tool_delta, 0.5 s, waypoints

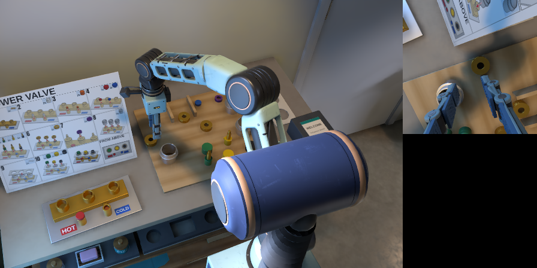R -99 1072 847, 0 100 0, -29 0 96, 41. Base. Camera 1193, 4 79 61, 100 -5 0

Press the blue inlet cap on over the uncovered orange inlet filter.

R344621511500500500500 B500500500
